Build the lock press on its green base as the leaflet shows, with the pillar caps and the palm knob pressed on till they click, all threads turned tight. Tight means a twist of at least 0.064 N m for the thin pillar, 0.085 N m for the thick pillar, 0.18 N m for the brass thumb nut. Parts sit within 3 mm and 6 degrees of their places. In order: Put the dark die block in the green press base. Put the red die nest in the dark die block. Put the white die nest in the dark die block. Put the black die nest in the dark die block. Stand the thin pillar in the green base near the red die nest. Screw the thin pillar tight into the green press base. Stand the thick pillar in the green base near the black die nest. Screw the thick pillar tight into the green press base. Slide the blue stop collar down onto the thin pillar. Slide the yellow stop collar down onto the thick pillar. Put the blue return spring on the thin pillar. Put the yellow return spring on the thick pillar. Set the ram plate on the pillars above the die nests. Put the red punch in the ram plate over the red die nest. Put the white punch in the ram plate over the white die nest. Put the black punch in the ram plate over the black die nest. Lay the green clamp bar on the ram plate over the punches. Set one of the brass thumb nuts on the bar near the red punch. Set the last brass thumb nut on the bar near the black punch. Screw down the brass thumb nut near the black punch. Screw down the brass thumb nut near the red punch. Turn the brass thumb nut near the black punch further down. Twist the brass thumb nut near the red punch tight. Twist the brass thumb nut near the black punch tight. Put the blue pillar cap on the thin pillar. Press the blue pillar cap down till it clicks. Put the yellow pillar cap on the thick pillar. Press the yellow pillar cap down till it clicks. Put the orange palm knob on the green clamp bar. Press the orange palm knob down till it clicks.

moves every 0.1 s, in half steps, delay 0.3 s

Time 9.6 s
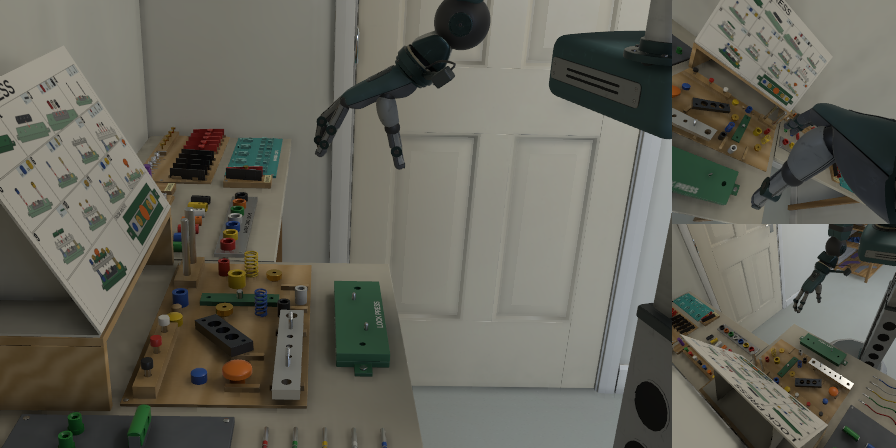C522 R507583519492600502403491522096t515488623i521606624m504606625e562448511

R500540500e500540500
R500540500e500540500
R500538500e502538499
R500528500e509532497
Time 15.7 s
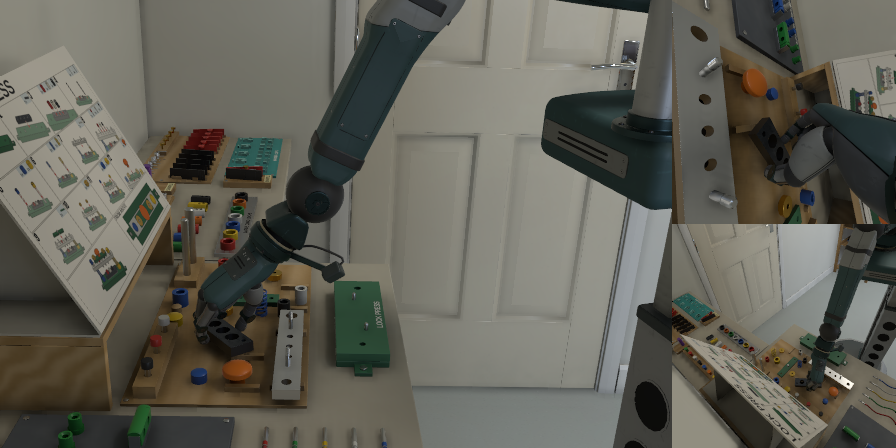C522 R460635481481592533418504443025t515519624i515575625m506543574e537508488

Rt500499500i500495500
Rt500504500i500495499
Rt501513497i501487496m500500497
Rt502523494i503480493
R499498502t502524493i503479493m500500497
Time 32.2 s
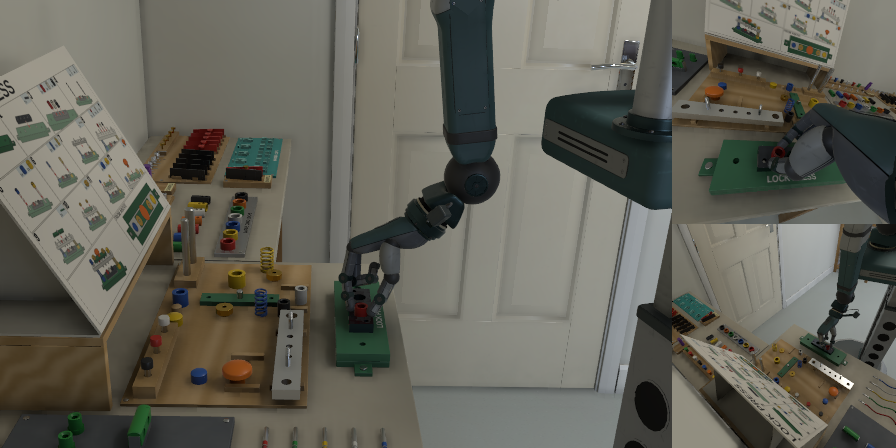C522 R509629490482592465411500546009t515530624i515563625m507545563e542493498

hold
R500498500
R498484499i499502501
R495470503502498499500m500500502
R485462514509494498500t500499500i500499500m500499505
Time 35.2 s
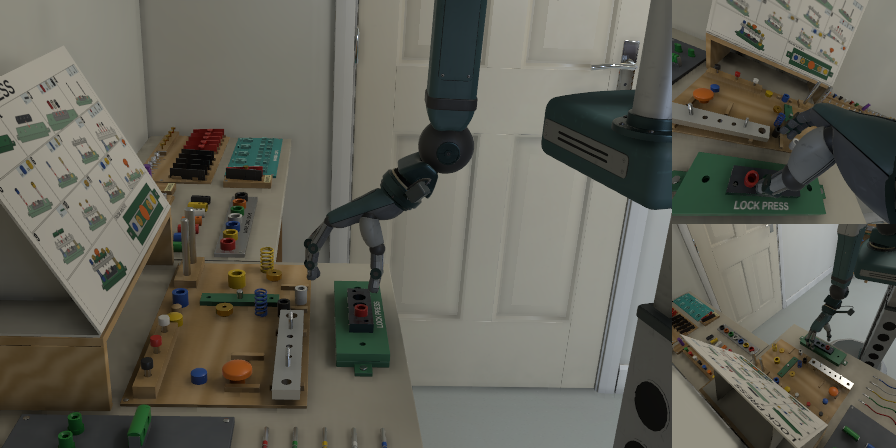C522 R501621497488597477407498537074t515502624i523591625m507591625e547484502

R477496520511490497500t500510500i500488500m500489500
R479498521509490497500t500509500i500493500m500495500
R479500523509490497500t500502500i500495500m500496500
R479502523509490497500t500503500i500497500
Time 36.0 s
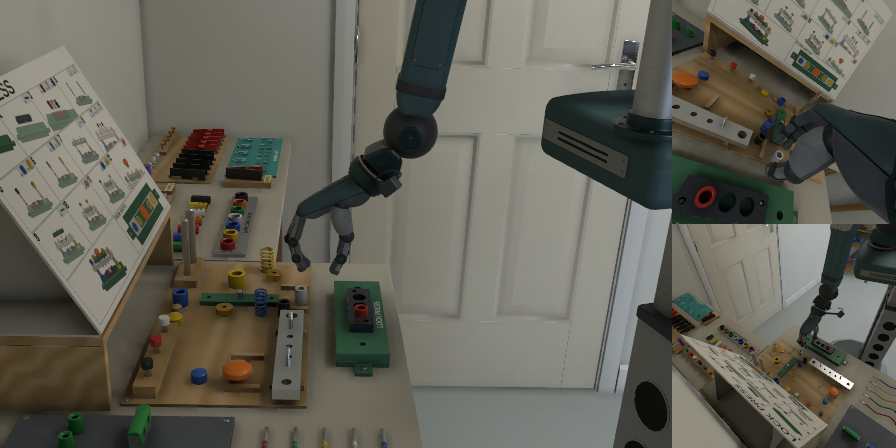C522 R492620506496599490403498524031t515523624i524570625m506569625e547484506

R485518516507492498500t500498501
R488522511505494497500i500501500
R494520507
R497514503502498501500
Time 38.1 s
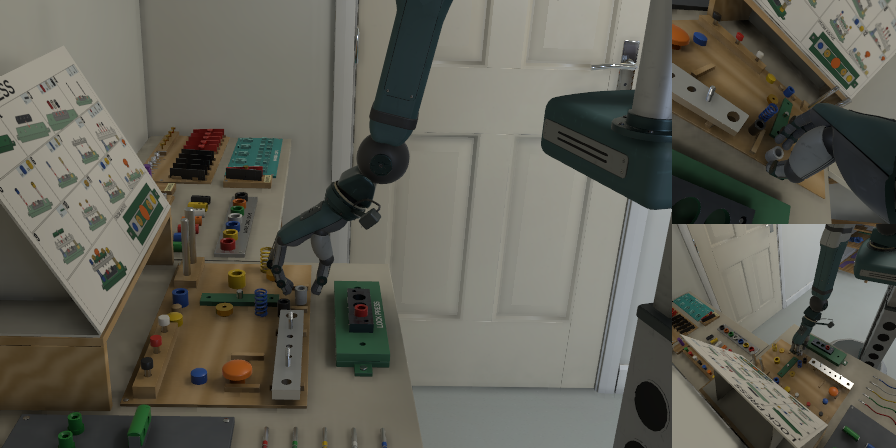C522 R487633513500600500401500513028t515525624i524568625m506569625e542496509

Rt500506500i500495500m500496500
hold
Ri500495500m500496500
Rt500505500i500495500m500495500
Rt500504500i500495500
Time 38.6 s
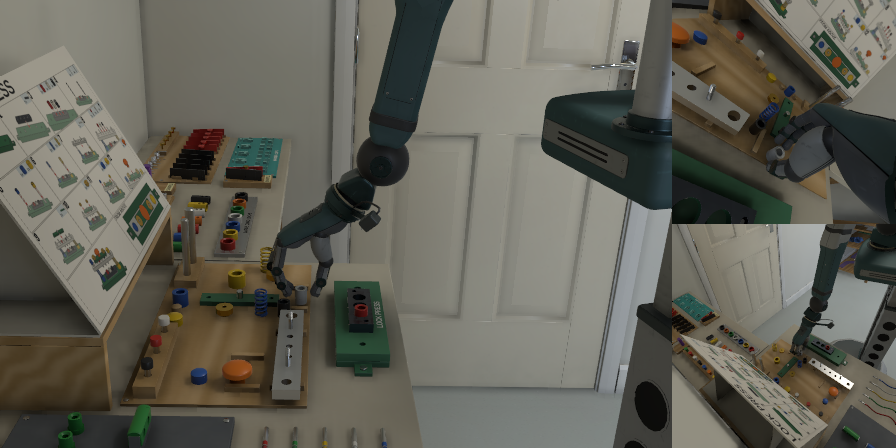C522 R486633513500600500401500513024t515528625i524566625m506567625e541496509

Rt500504500i500495500m500495500
Rt500501500i500499500m499500500
Rt500506498i499498499m500498499
Rt501511496i499496498m500497498
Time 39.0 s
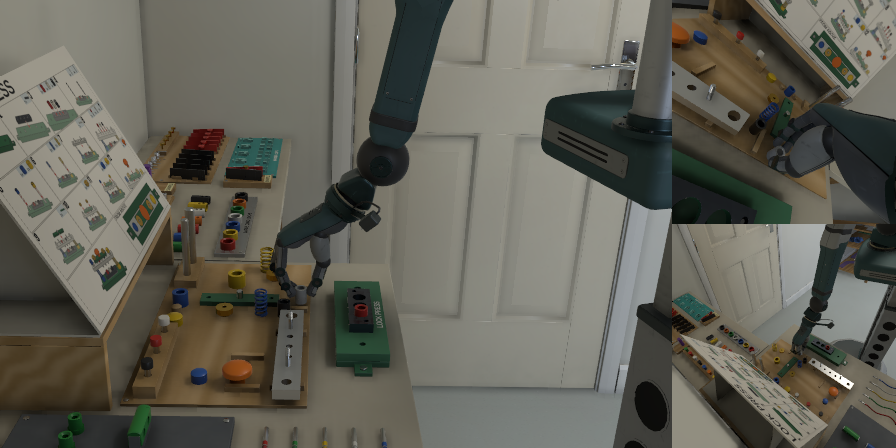C522 R487633513500600500401500513014t515533625i524561626m506562625e541496509

Rt501514495i499494497m500494497
R502496501t501512496i499493498
R505474497
R511452491
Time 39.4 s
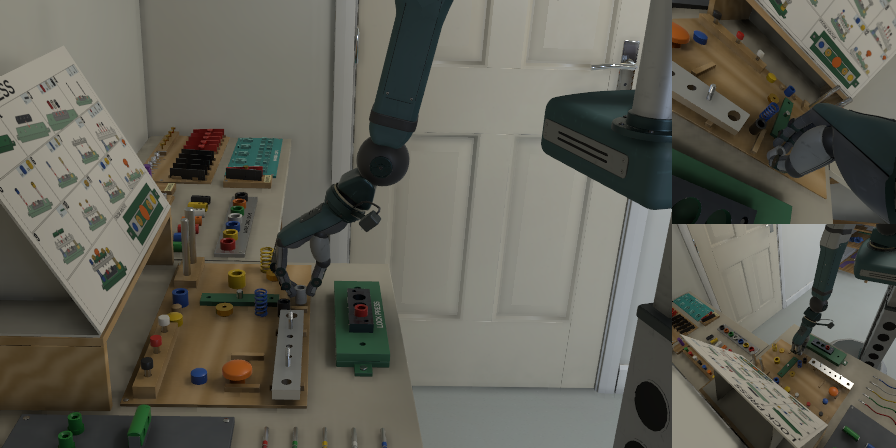C522 R487633513500600500401500513012t515534624i524561625m506562625e541496509

R535444475500496500500
R559452457500492500500
R575472445500488500500
R578492442501488498500
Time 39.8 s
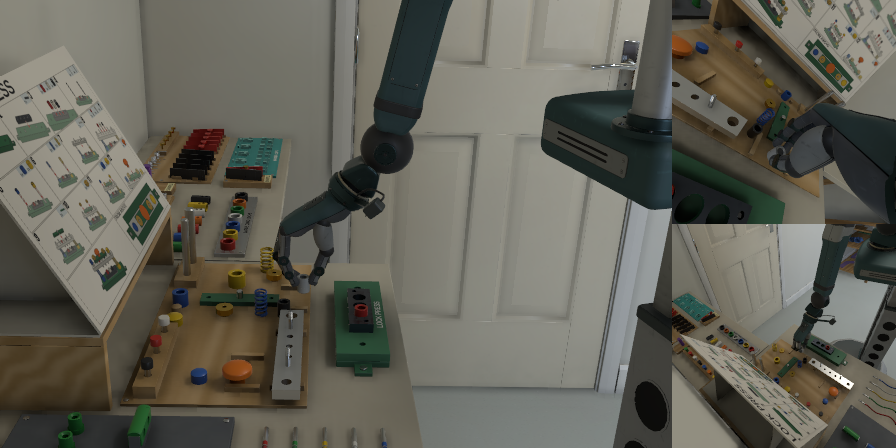C522 R488627511500600500401500513011t515535624i524560625m506561625e543492508

R567508449501490498500
R551512461500492500500
R530510477
R509504490
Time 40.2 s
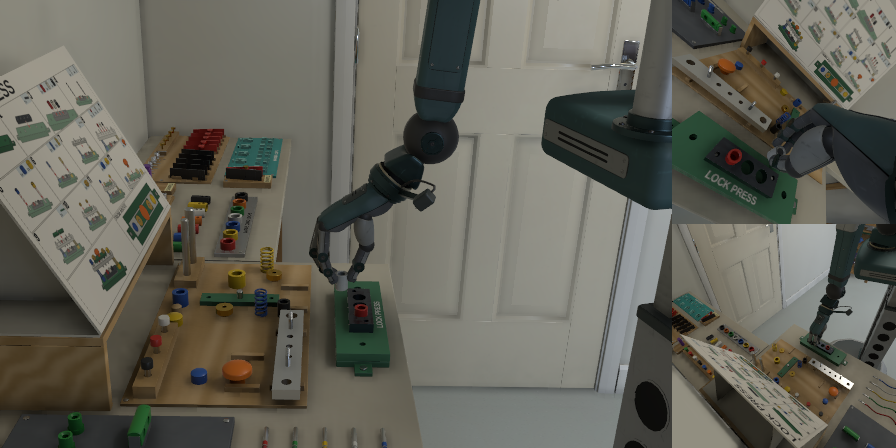C522 R504622500500600500400500505011t515535624i524560625m506561625e548483503

hold
R499500498501500498500
hold
R500500500500500500500
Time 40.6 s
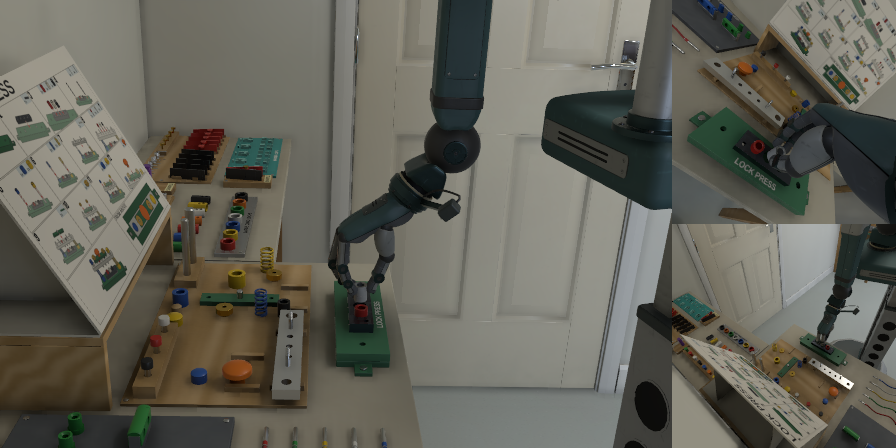C522 R509624497500600500400500502011t515535624i524560625m506561625e547483500

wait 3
R502504499
R502510499
R501514498
R500514500
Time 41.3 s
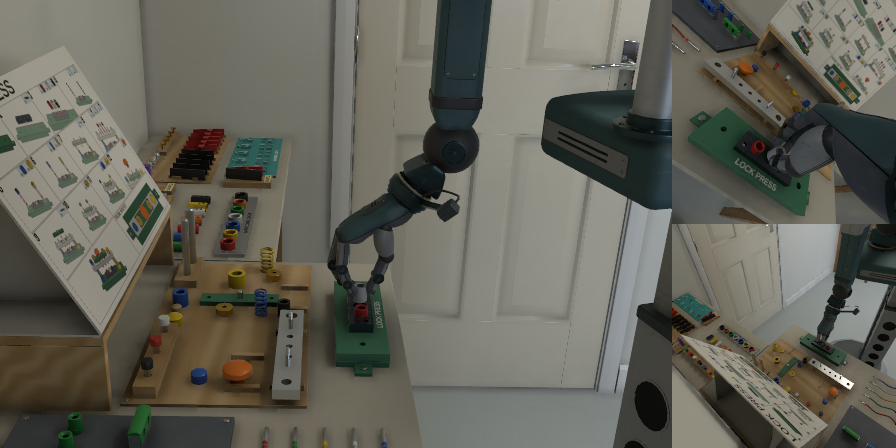C522 R509624496500600500400500502011t515535624i524560625m506561625e547483499

R500516500
R502518501
R502512501
hold
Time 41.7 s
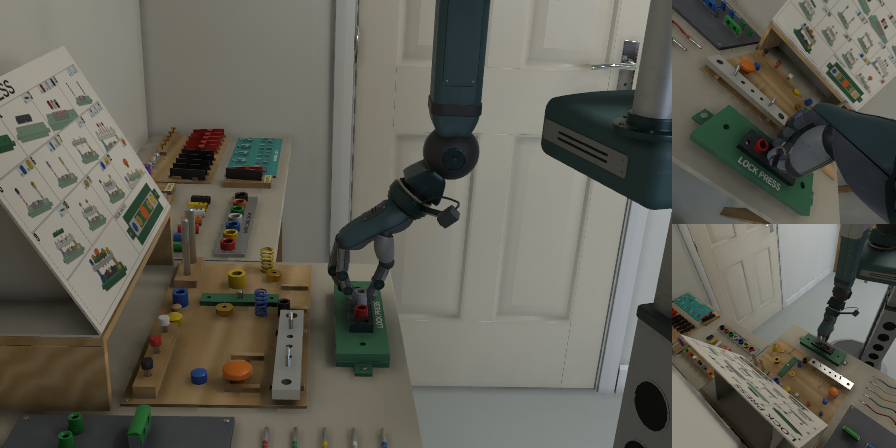C522 R509626496500600500400500502011t515535624i524560625m506561625e546486499

hold
Rt500506498i499496499m500497499
Rt500499500i500499500m500499500
Rt500498500i500502500m500502500
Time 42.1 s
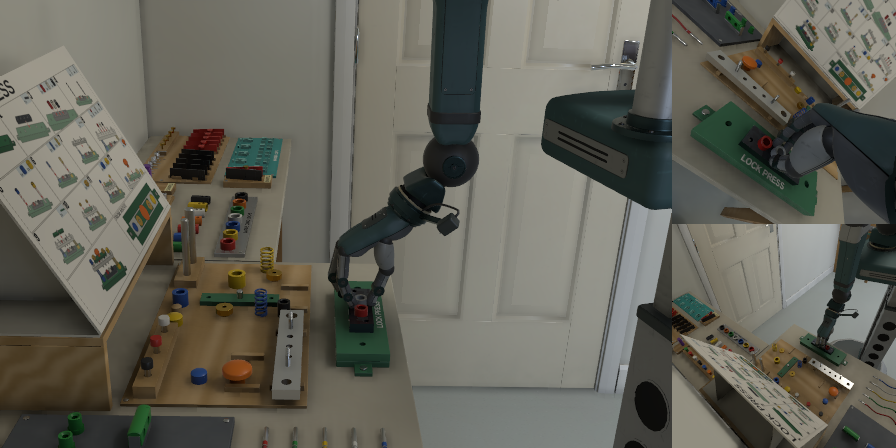C522 R509629496500600500400500502011t515535624i524560625m506561624e545488499

Rt500496500i500505500m500505500
Rt500494500i500508500m500507500
Ri500508500
Ri500506500m500502500
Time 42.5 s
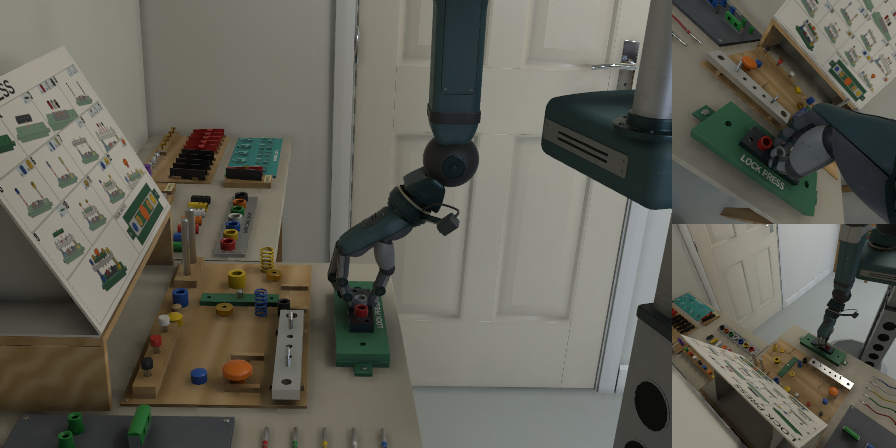C522 R509628496500600500400500502015t515532624i524561625m506562625e545488499

hold
Ri500499500
Ri500498500
R500488500
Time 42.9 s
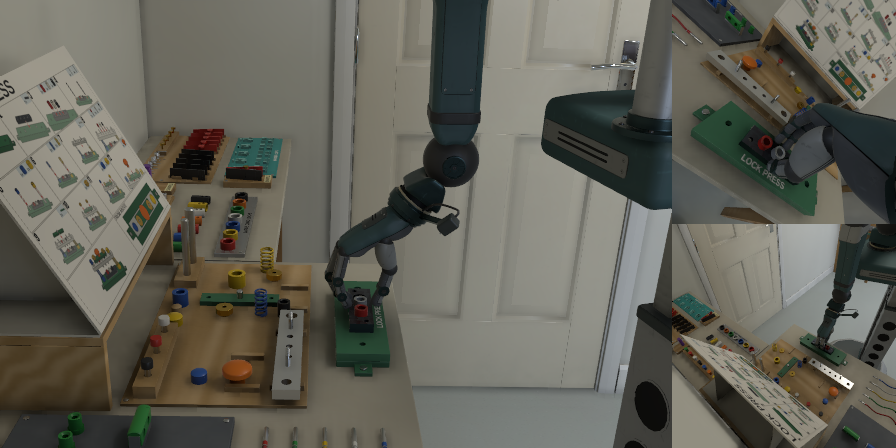C522 R509629496500600500400500502027t515527624i524569625m506568625e544488499

R498470501502498501500
R489460501506492502500
R474466503512484503500
R468484503515480505500
R472504502513482504500
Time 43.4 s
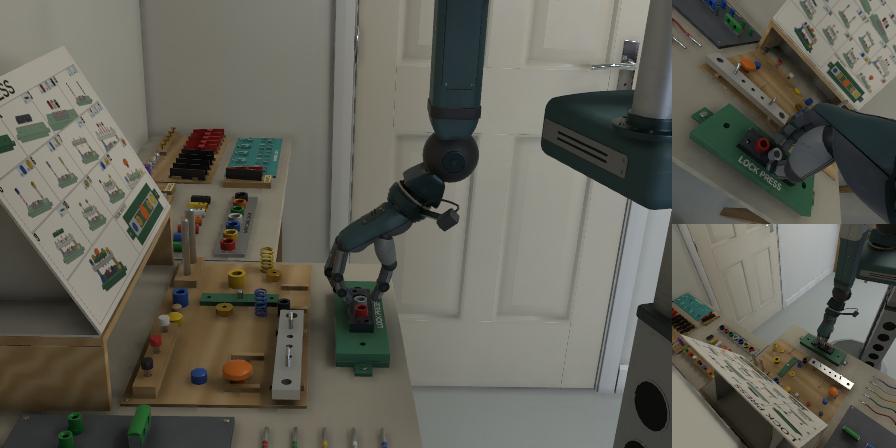C522 R509626496500600500400500501026t515526624i524568625m506568625e546485499

R481510501510488503500
R491506502
hold
hold
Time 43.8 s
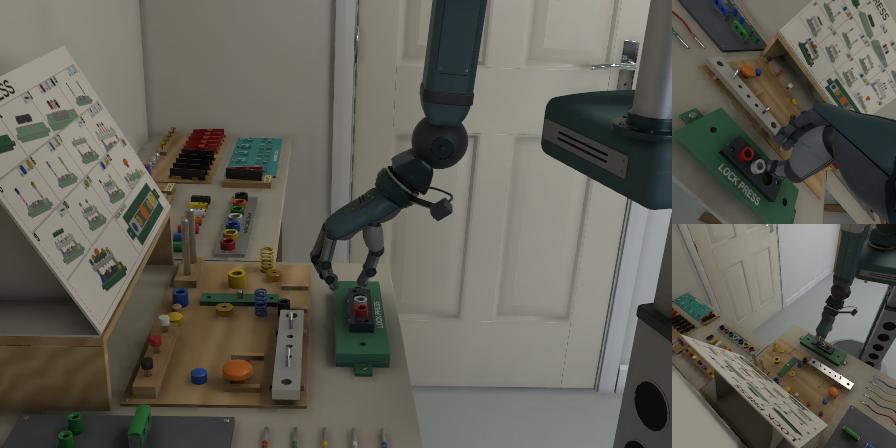C522 R504622497497600508400498490026t515526624i524568625m506568625e547483499

hold
Rt500499501i500502501m500499500
Rt500491502i499511502m499492496
Rt500477502i496525502m499482479
Rt500468499i493532498m500476459
Rt500470497i493526496m500485458
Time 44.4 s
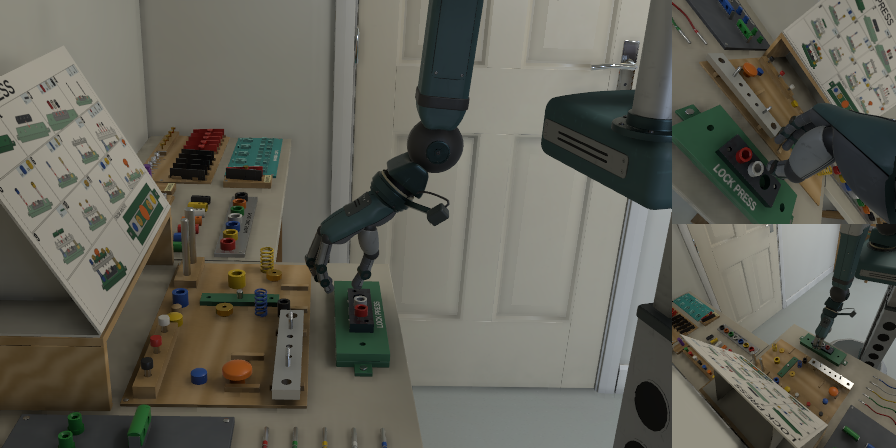C522 R502623497496599511401497487026t515526624i524568625m506568625e547484499

Ri496515496
Ri497506498m501499490
Rm501500496
Ri499500500
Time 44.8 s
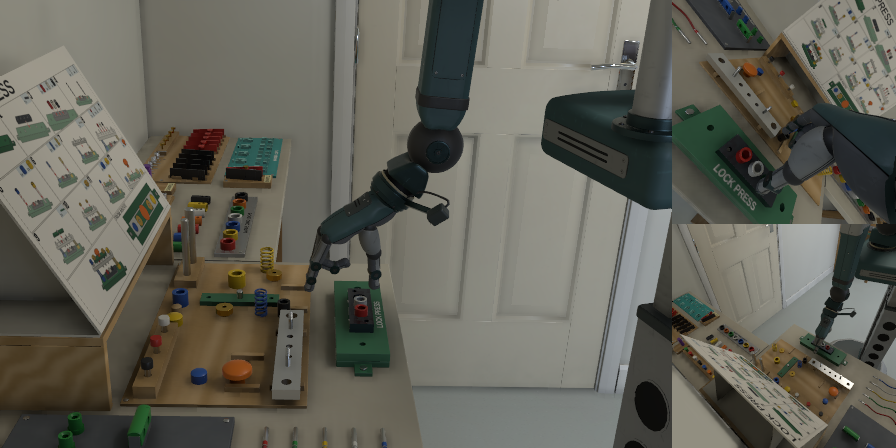C522 R502623497496599511401497487060t515496625i518600626m505543587e547484499

Rt501504501i500496501m500501498
R498496499502498501500t500516502i500483502
R496490501502496501500t500516501i500485501
R489488501506494502500t500512500i500487500
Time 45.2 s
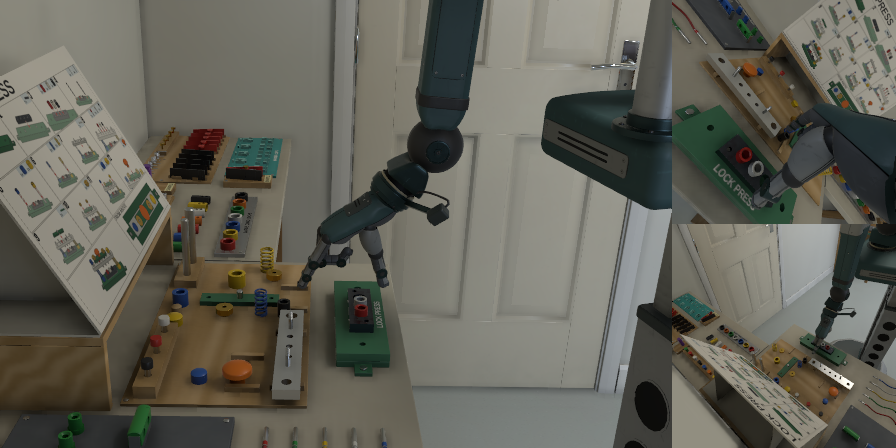C522 R502623497496599511401497487071t515488623i515606624m507543575e547484499

R485490502508490502500t500509500i500489500
R481492501510488503500t500512500i500487500
R479494502512486503500t500513500i500488500
R477498501512486503500t500511500i500488500
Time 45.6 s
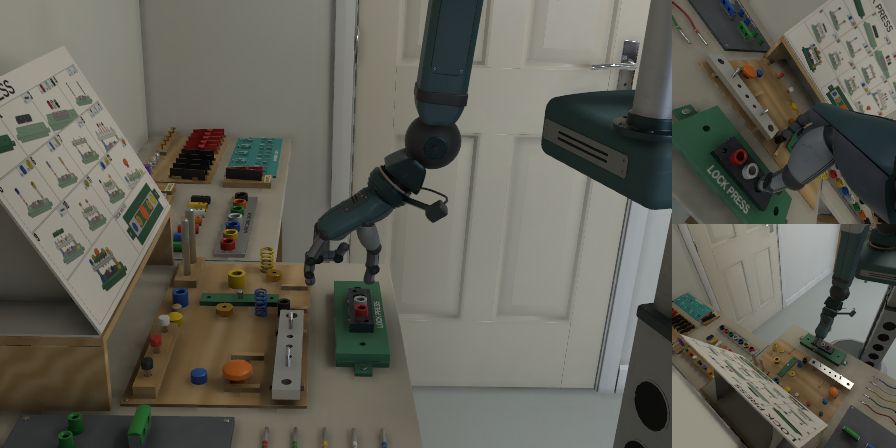C522 R500621498494599514402497483046t515505625i515588625m506544574e547483499

R476498503512486503500t500509500i500495500
R476498503512486503500t500508500i500495500
R476500503513486506500t500499500
R477500501513486506500t501503499i501491499m500500498
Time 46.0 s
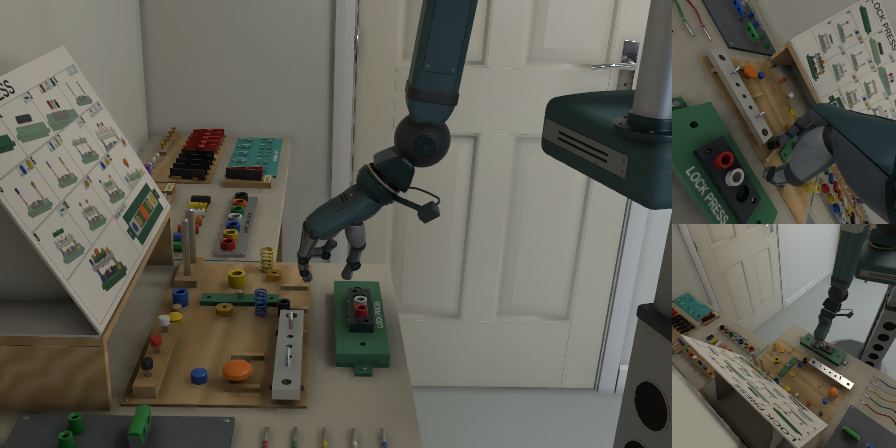C522 R495620498491597521404497473025t515518625i515573625m506544574e547483499

R477502501513486504500t500501500i500499500m500499500
R477502501513486504500t500507499i500496499m500500499
R479504502512486503500t500501500i499501500m500500501
R476506503512486503500t500504499i500495499m500500499
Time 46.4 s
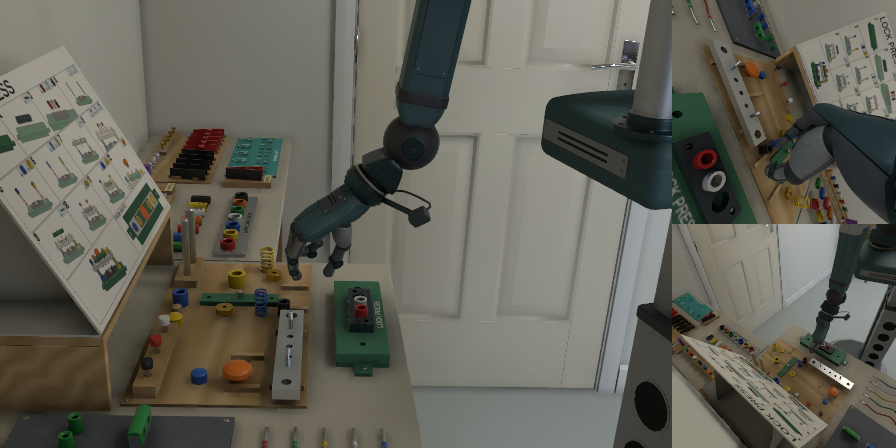C522 R490620499485595528407496463018t515522624i516567625m506544573e546485498

R478510504513486504500t500501500i500501500m500500501
R479516502512488503500t500500501
R480522503512488503500t500499501
R485524502508492502500t500499500
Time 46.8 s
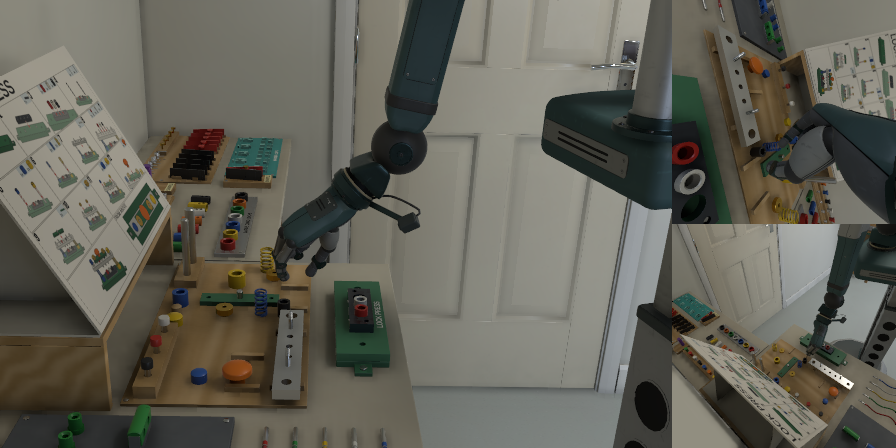C522 R485621500479591535412498453013t515526624i515565625m506543573e545487498

R494522500504496501500
R500514500
R500506500
hold
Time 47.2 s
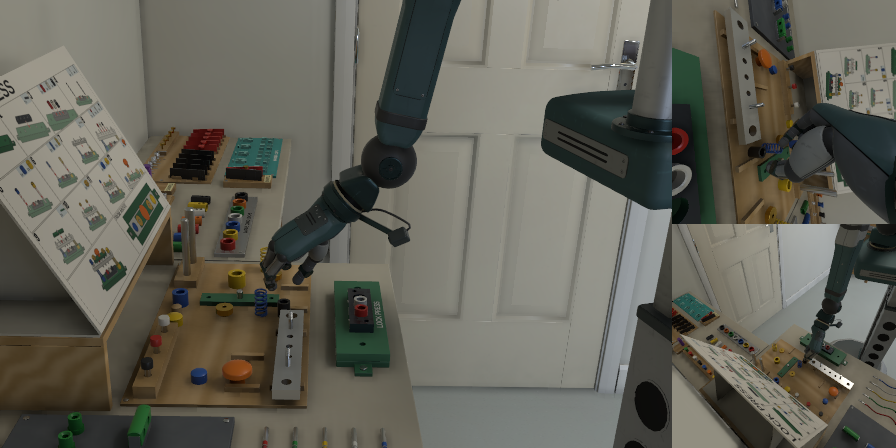C522 R481625501475588540415500447015t515526625i516568625m506543574e542492498

R500500500
hold
hold
hold
hold
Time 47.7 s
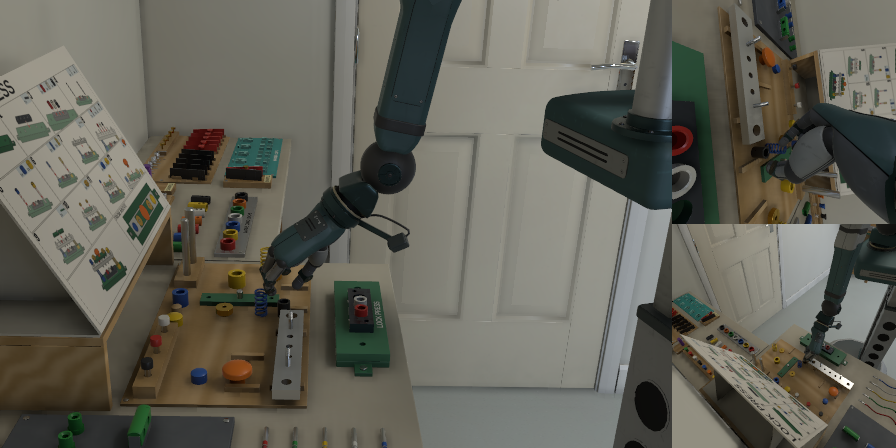C522 R481627501475588540415500447015t515525624i516568625m506543574e542494498

hold
R500512500
R500526500
R500532500
R501528498
R501516498
hold
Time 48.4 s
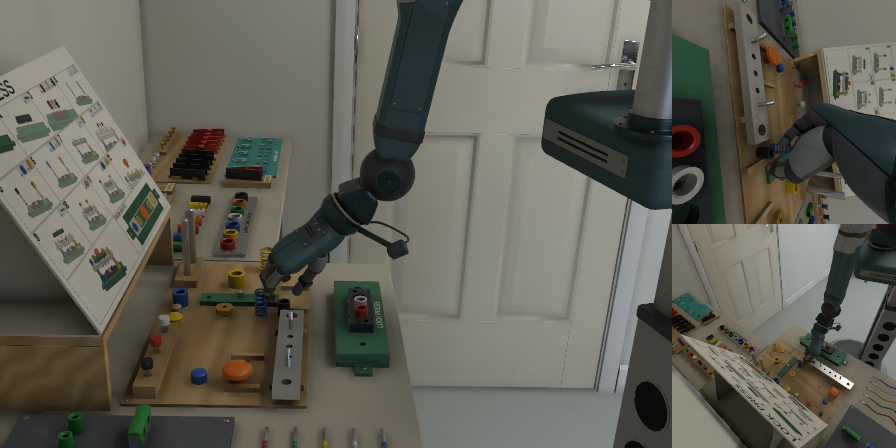C522 R481630501475588540415500447015t515525624i516568625m506543574e541496498

hold
hold
Rt500505500i500498500
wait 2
Rt500504500i500497500
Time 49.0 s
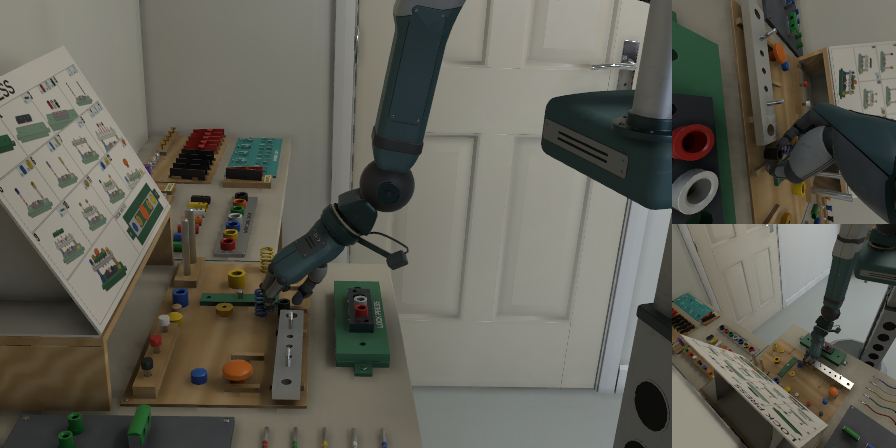C522 R481633501475588540415500447015t515525624i516568625m506543574e539500498

Rt500503500
Rt500503500
Rt500504500i500497500
Rt500499500i500501500
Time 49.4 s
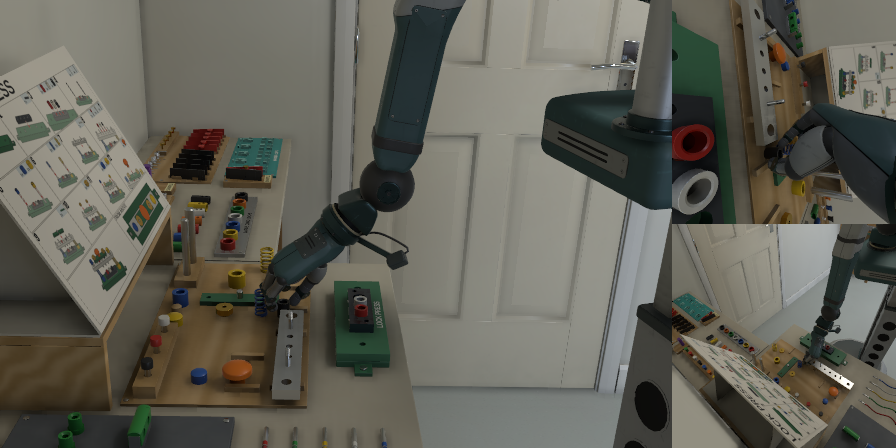C522 R481633501475588540415500447008t515531624i516565625m506543574e539500498

Rt500504499i500497499m500500499
Rt501508497i501492497m500500497
Rt501512496i501489497
Rm500500497
R504486501m500500497
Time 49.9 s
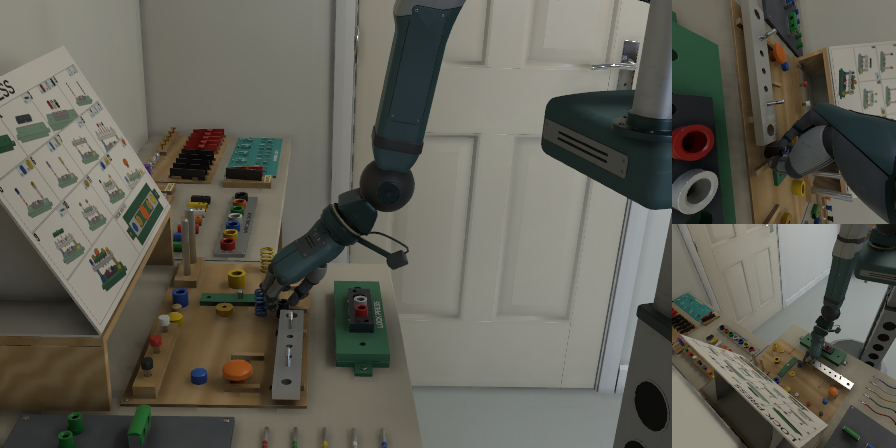C522 R481633501475588540415500447006t515533624i516564625m506543574e539500498

R508462502i502489497m500500497
R529448502m500500497
R560446503m500500497
R586460505
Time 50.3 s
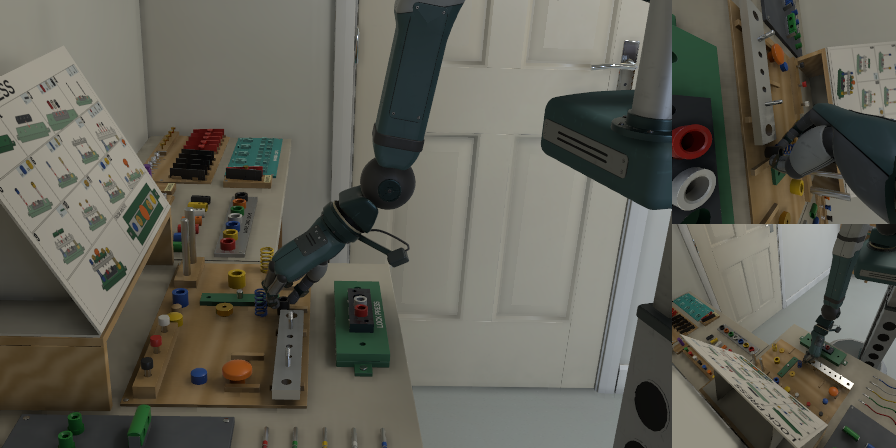C522 R481631501475588540415500447004t516535624i515563625m506544570e540499498

R600482507500502500500m500500497
R593500509
R575512507m500500497
R549512504
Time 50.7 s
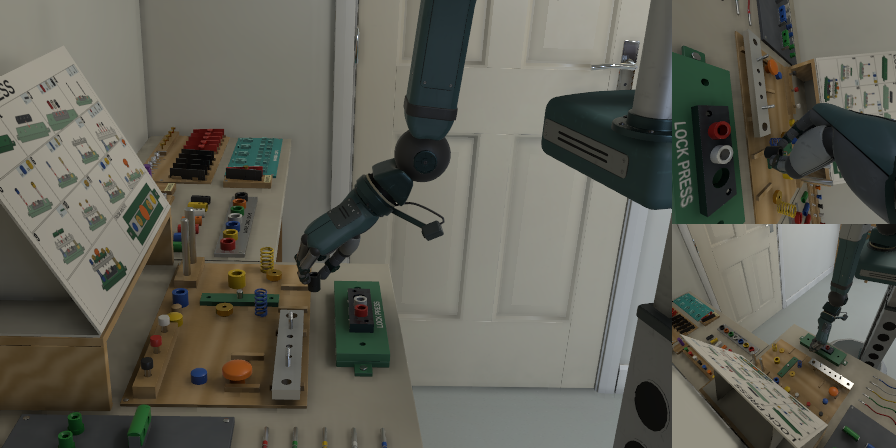C522 R492622501475588540415500447004t515534624i516563625m507544567e545487498

R522508502
Rm500501499
hold
R500500500500500500500
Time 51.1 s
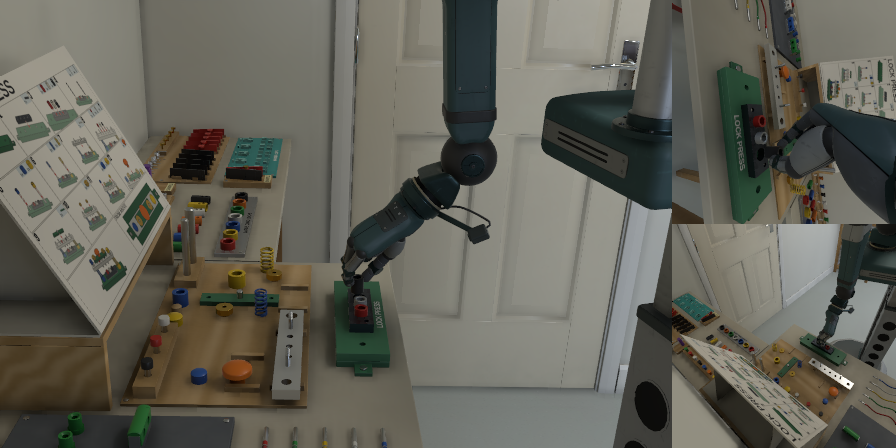C522 R509623502475588540415500447004t515534624i516563625m507544564e545487499

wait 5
R501506502
R501512502
R501514502
R501514502
R502516501
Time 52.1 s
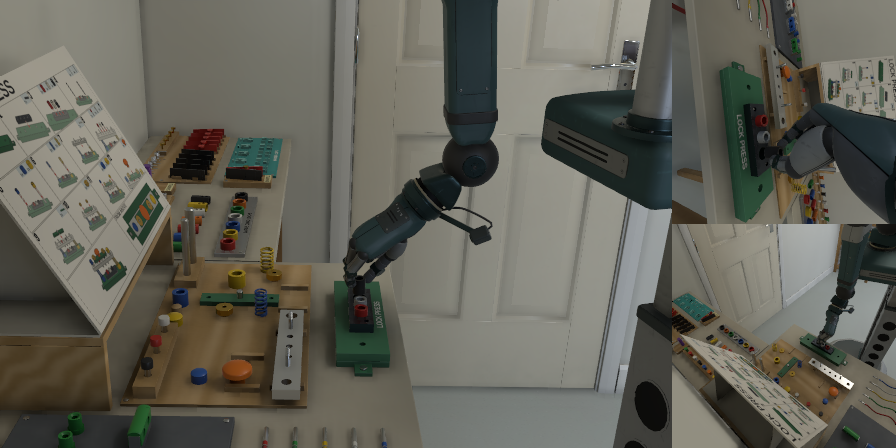C522 R509624502475588541415500447004t515534624i516563625m507545563e545488499

R500516500
R500510500
hold
hold
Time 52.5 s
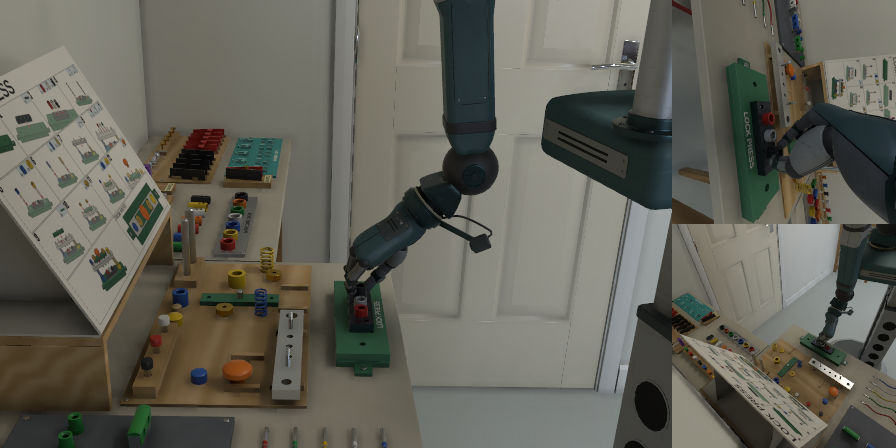C522 R509627503475588541415500448004t515534624i516563625m507545563e543491499

Rt500505499i500495499
Rt500499500i500499500
Rt500498500i500502500
Rt500497500i500503500
